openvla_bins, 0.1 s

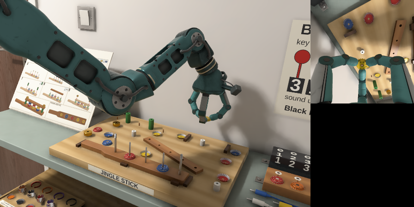R 151 52 809, -5 94 32, -99 0 -14, 22, tips 0 -20 135, 16 9 135, -16 9 135. Base. Camera 414, 5 -94 -33

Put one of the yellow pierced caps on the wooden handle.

128 121 126 128 128 128 12 128 128 128 128 128 128 128 128 128 128 128 128
